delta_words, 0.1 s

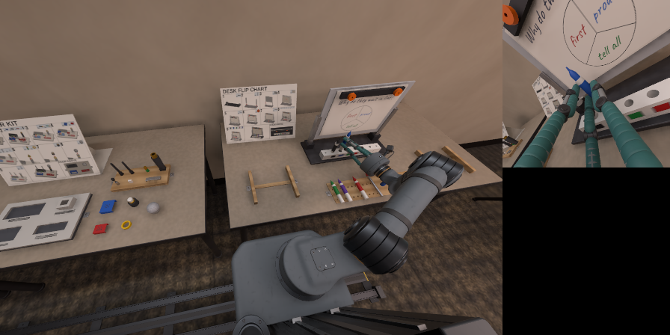R 479 610 631, -43 4 90, 90 0 43, 26. Base. Camera 734, 0 79 61, 100 0 0

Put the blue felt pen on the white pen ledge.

R down 7 close 10
